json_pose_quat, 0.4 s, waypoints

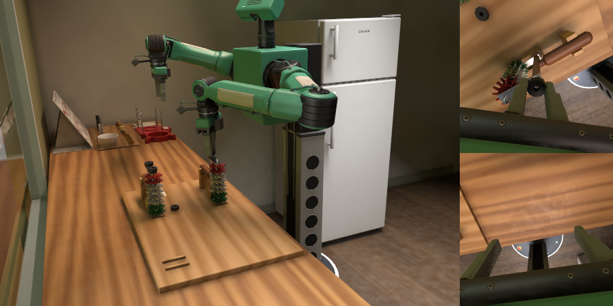R 494 -86 310, 0 0 -100, 0 -100 0, 110. L 414 350 181, -2 1 -100, -63 -78 1, 25. Base. Camera 768 1620 580, -30 -91 -30, -94 33 -4
{"right": {"position": [0.494, -0.086, 0.310], "rotation": [0.001, 1.000, 0.000, -0.001], "gripper": 0.110}, "left": {"position": [0.414, 0.350, 0.181], "rotation": [0.000, -0.943, 0.333, 0.009], "gripper": 0.025}, "base": [0.000, 0.000, 0.000]}

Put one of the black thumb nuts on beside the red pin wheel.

{"left": {"rotation": [0.001, -0.943, 0.333, 0.009], "gripper": 0.037}}
